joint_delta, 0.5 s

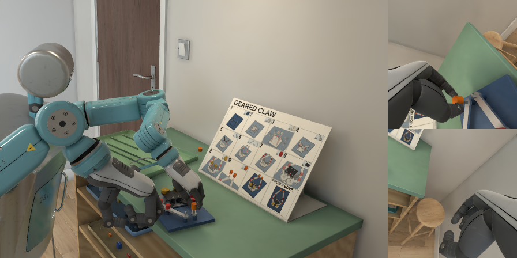R joints 139 83 -81 114 94 -90 23, 490 -392 208, 0 0 -100, 99 15 0, 8, tips 18 30 107, 18 63 108, 6 43 74. L joints 120 12 -94 103 56 -79 50, 590 -19 61, 26 29 -92, -79 61 -3, 4, tips 15 -34 124, 16 -61 125, 7 -45 63. Torso joints 111. Base. Camera 600 -966 574, -2 95 -30, 100 4 5

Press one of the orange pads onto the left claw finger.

R503499502499501497500500t500499500i500500500m500500500 L507502487503501510508496t502488496i502511496m500500500 T498
